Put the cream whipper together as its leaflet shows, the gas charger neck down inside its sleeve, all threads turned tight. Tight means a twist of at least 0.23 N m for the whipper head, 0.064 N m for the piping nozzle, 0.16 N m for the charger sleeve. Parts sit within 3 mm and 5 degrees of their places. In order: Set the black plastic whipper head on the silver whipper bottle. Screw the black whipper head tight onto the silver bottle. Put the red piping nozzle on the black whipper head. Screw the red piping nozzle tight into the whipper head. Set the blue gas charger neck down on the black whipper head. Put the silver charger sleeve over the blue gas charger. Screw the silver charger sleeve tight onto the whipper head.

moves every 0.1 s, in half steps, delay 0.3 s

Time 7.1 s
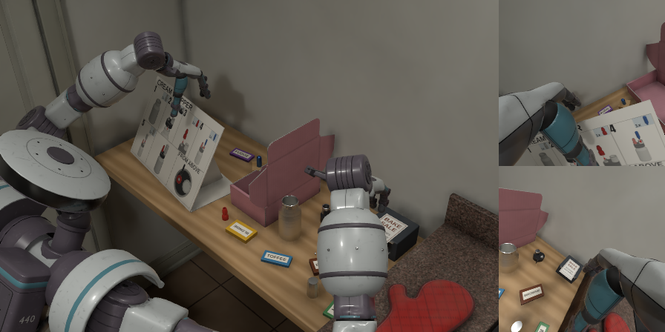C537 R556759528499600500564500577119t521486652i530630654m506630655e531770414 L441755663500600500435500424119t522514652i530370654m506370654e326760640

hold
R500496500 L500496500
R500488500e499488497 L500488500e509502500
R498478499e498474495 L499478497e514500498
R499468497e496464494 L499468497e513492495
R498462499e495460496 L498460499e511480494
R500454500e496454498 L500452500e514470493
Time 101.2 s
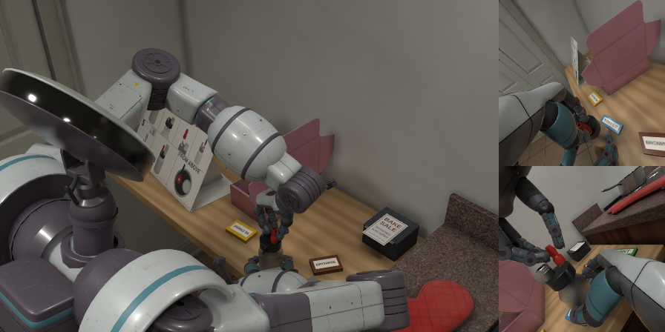C537 R500809542510538592599500490060t522516653i529596655m506596654e552739446 L504779539500600500564500423013t521458654i534426655m509424654e433680569

L500502500500544500500t501493498i499503499m500504499
L498502501500582500500t501488497i499503498m499506499e466462511
L497500499501604502500
L496500498501612502500t500488497i499504498m500506498e429454520
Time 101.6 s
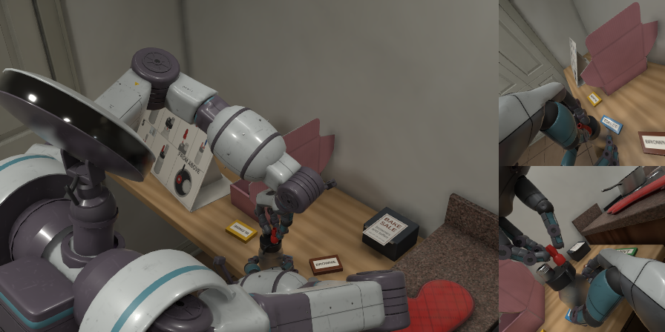C537 R500809541509538592599500490060t522516653i529596655m506596654e552739446 L504779539500600500560500420010t521458653i534431656m509425654e432680569

L497500499500612500500i499504498e409458523
L498500501499612498500t500487496i499505498m500507497e395462523
L496502501499612498500t500485495m499508496
L496500501497612499500e383474517
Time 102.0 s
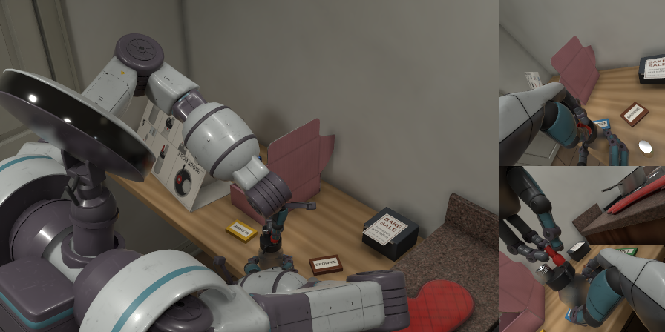C537 R500809542509538592599500490060t521516653i529596655m505596654e552739446 L504779538499600500490500400007t522456653i533431654m509426655e423672572

L497502502497610499500t500486496e396468508
L497502502497606499500e422460500
L498502501499586498500
L499502503497564499500e486458490
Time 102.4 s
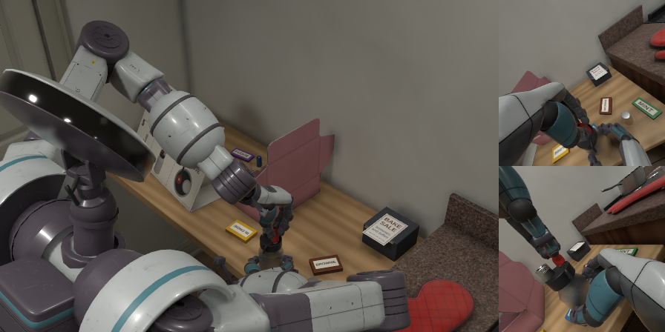C537 R500810542509538592599500490060t522516653i529596655m505596654e552739446 L503779538498600501422499437006t522455653i533432654m509426654e403665575

L499502503497552499500e510444483
L501502504497548499500
L498502501498544501500e528462484
L501502502498534501500t499487496m500509497e513486494
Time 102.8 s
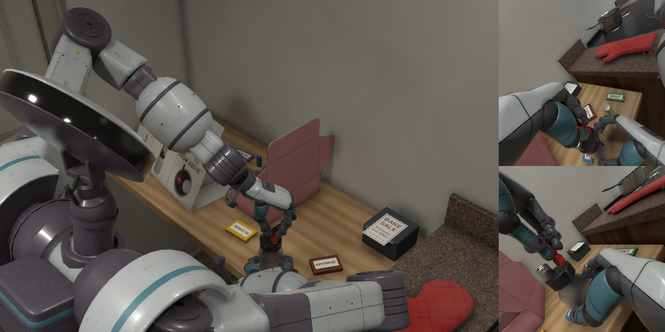C537 R500809542509538592599500490060t522516653i529596655m505596654e552739446 L503779538499600501401499489006t522455653i533432654m508426654e393656574

L499502503498524501500e504500499
L499502503498520501500e504500499
L500504500498520501500e501502502
L503502501500522500500e499506503
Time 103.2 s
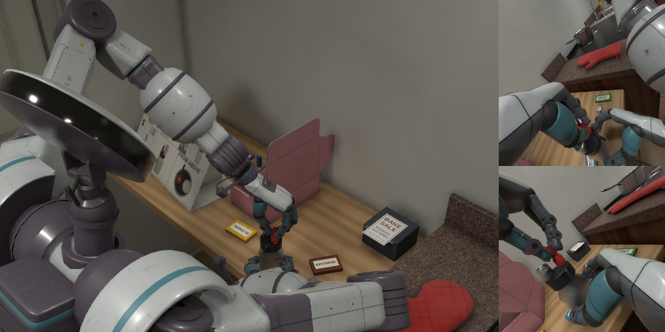C537 R500810541509538592599500490059t522516653i529596655m505596654e552739446 L503779538500600500402500518006t522455653i533432654m509426655e397648571

L503504501500520500500
L500504500500520500500t498486495i499504499m500509496e475546517
L500504500498520501500e463564523
Rt502535493m502489498 L498504501497522499500
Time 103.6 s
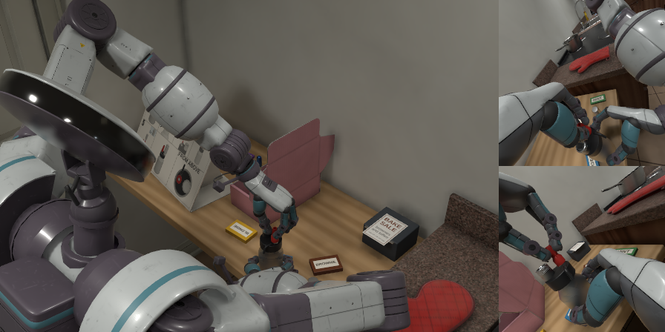C537 R500810541509538592599500490059t522516653i529596655m505596654e552739446 L503779539500600501405500532006t522455653i533432654m509426655e397648571

L498504501498522501500
L500504500498528501500
L501504497498544501500e483580514
L500504500498558501500
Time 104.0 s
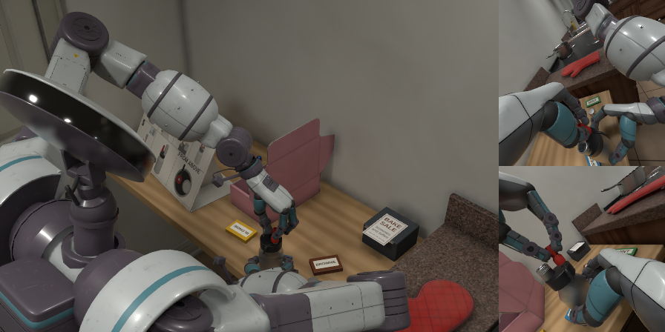C537 R500810541509538592599500490060t522516653i529596655m506596654e552739446 L503779539500600500411500545006t522456653i533432654m509427655e391659575

L501504502498566501500t497486496i499503499m499509496e517570508
L501504502498578501500
L502504499498594501500
L503504498499606503500
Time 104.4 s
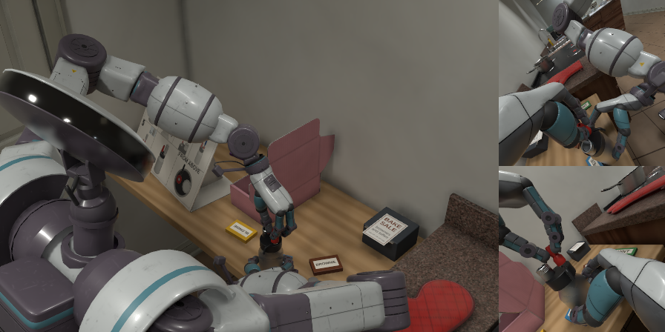C537 R500809541509538592599500490060t522516653i529596655m506596655e552739446 L503778539500600501431500572006t522456653i533432654m509427655e387674578

L504504499499612503500e609526486
L504504499501612504500
L504502499501612504500e616500474
L503502498502612506500
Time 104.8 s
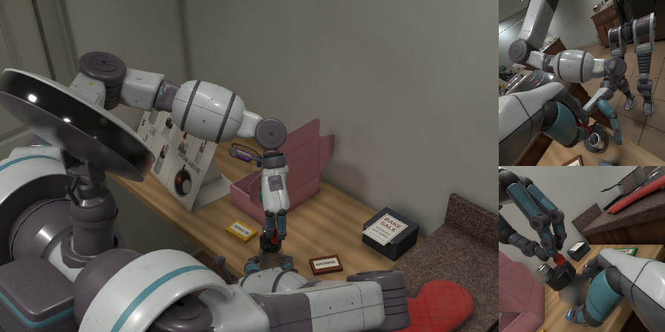C537 R500809541509538592599500490060t522516653i529596655m507596655e552739446 L503778539501600500492500600006t522455653i533432654m509427655e398686578

L503502498503610505500e604474468
L503502498502576503500
L502502499502534503500
hold
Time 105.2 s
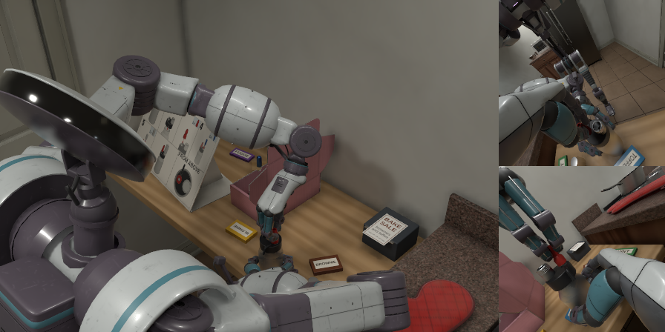C537 R500809541509538592599500490060t522516653i530596655m507596655e552739446 L503779539501600499566500576006t522455653i533432654m509426655e420687574

hold
Lt497489496i500502499m500509496
L502502499501502502500t499495499i500501500m500504499e505494497
Lt500501500i500499500m499500500e505494497
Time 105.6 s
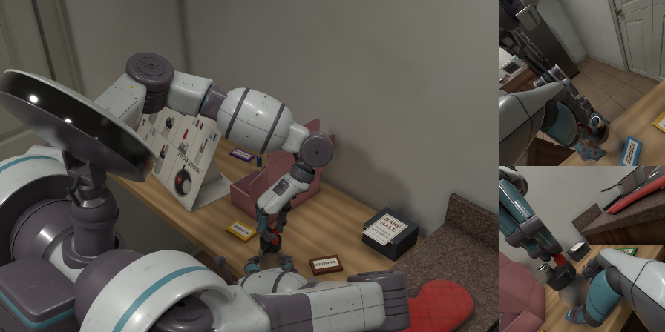C537 R500809541509538592599500490060t521516653i530596655m507596655e552739446 L503779539500600499582500557006t521455653i533432654m509426655e428684571

L500500500500494500500m500499500
L498490501500454500500i500499500e467500513
L498478501501412497500t500501500i500499500m500499500e431496523
L497474502501392497500t500502500i500497500m500498500e405494528
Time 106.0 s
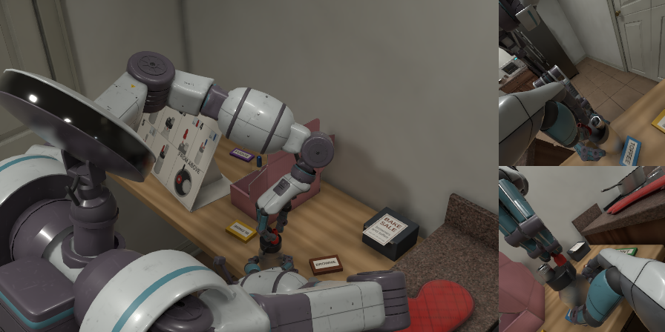C537 R501809541509538592599500490060t521516653i530596655m507596655e552739446 L503779539500600500582500557008t522457654i534431654m508425655e429683571

L497480502499388498500t500506500i500492500m500494500e394494529
L497492499498388497500m500496499e389496525
L499496498498388497500m500499499e385490520
L499496498499390496500t500501500m500502500
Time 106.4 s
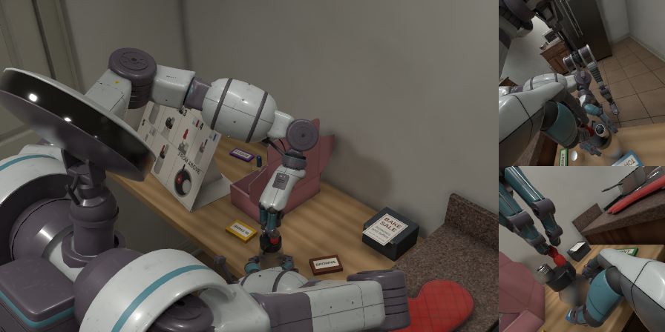C537 R501809542509538592599500490060t521516653i530596655m507596655e552739446 L503775539500600501536499593012t521458654i534429654m509423655e418682574

L499500498499392496500e402468506
L499498498498406494500m500501500e425454500
L501494497498424494500
Rt505534493 L501500497499432496500e474432491
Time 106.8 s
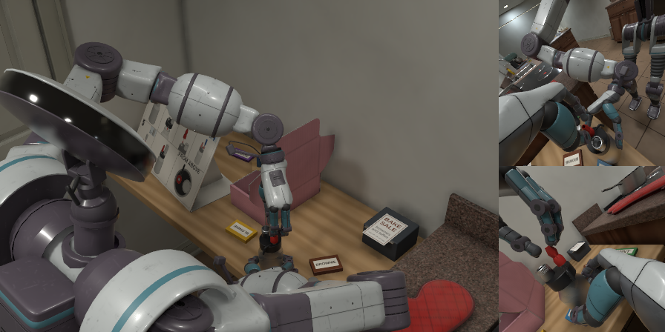C537 R501809542509538592599500490060t521516653i530596655m507596655e552739446 L503775539498600501459498591020t521463654i534422654m509421655e397679578

L502498499501444497500
L502496499501460497500e513426484
L499500498501472497500
L500498500501478497500e528434481
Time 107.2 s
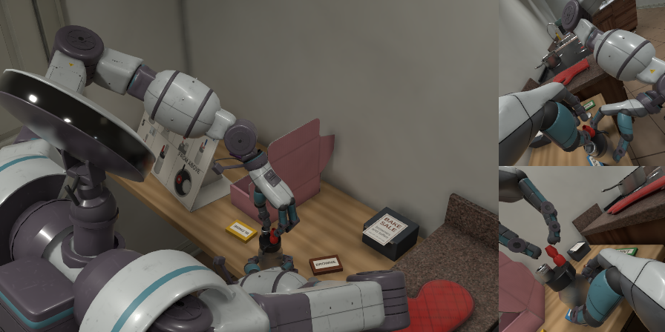C537 R500809542509538592599500490060t521516653i530596655m507596655e552739446 L503774539499600500417499556020t521463654i534422654m509422655e387668577

L500500500500480500500
L500498500500478500500e542430474
L499498498502478499500e524452481
L499498498500480500500
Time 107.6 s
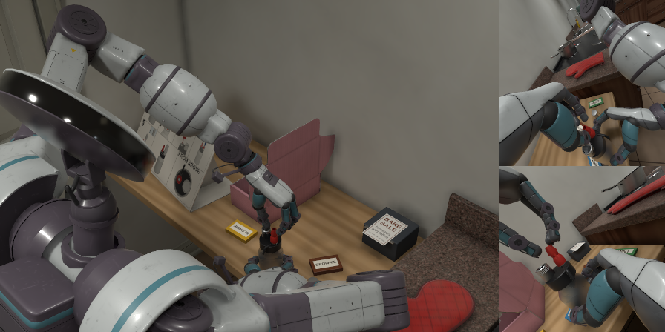C537 R500809542510538592599500490060t522516653i530596655m507596655e552739446 L503774539500600500407500538020t521463654i534422654m509422655e391654574

L499500498500478500500
L498502501500478500500
L499502503502468499500
L500500500502452499500e449590525
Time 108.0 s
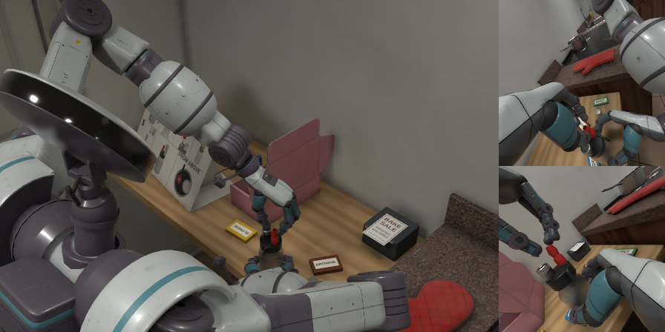C537 R501809541509538592599500490060t522516653i530596655m507596655e552739446 L503774538500600500403500524020t521463654i534422654m509422655e395645571

L500500500502436499500
L502496499501428497500
L503500498501416497500e521560510
L503500498501408497500
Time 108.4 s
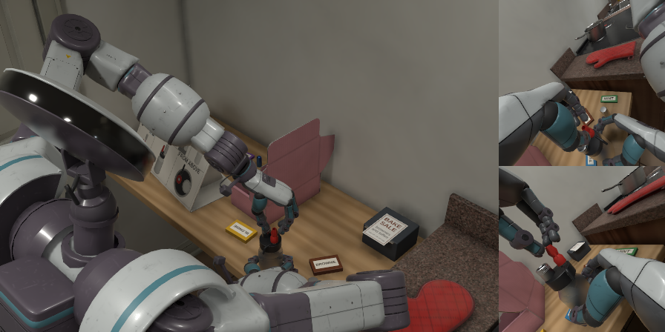C537 R500809542509538592599500490060t522516653i530596655m507596655e552739446 L503774538499600500400499496020t521463654i534422654m509422655e386660576

L505498497503398498500e588530501
L502502496503392501500e615524494
L502502496503390501500e626522487
L502502496501390502500
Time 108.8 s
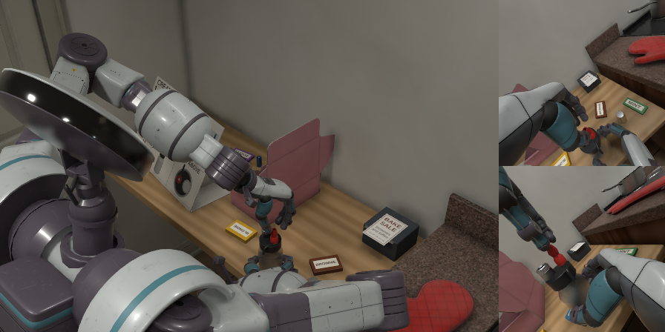C537 R500809542510538592599500490060t522516653i530596655m507596655e552739446 L503774539500600498421499439020t521463654i534422654m509422655e388673578

L502506496502388503500e617538476
L501518497501388504500e610542473
L501524497501390504500e604520468
L501528497501394504500e596480464
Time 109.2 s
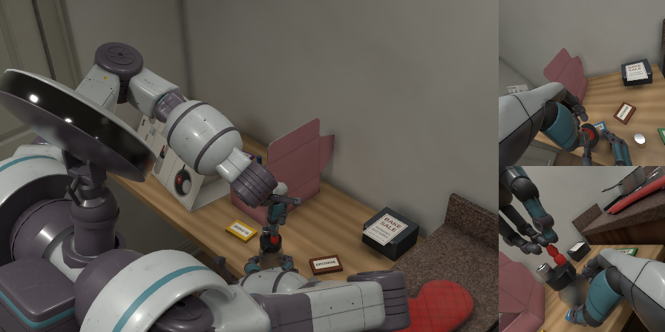C537 R501809542510538592599500490060t522516653i530596655m507596655e552739446 L504774539502600499488499401020t521463654i534422654m509422655e409679576

L502514499502428503500e569464470
L501504497e533478485
Le511496495
L497500499499500503500
